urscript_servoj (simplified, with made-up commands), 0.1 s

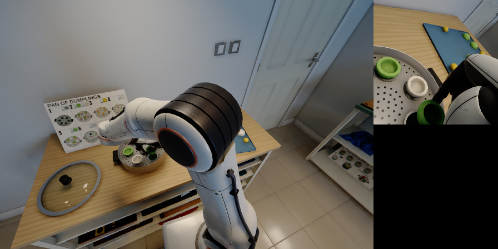R joints -37 14 116 -64 72 99, 525 179 109, 0 -1 -100, 56 -83 1, 29, tips 21 31 176, 21 101 178, 9 62 97, -14 58 86, -30 57 78. Torso joints 528. Base. Camera 20 135 748, 69 -21 -70, -29 -96 0
servoj([-0.6438, 0.2440, 2.0210, -1.1161, 1.2542, 1.7248])
rq_move(201)
set_thumb([0.021, 0.031, 0.176])
set_index([0.021, 0.101, 0.178])
set_middle([0.009, 0.062, 0.097])
set_ring([-0.014, 0.058, 0.086])
set_little([-0.030, 0.057, 0.078])
set_torso([0.528])
set_base([0.000, 0.000, 0.0000])

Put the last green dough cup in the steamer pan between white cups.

servoj([-0.6418, 0.2471, 2.0185, -1.1034, 1.2445, 1.7209])
rq_move(208)
set_thumb([0.021, 0.033, 0.176])
set_index([0.021, 0.099, 0.177])
set_ring([-0.015, 0.058, 0.086])
set_base([0.000, 0.000, 0.0002])
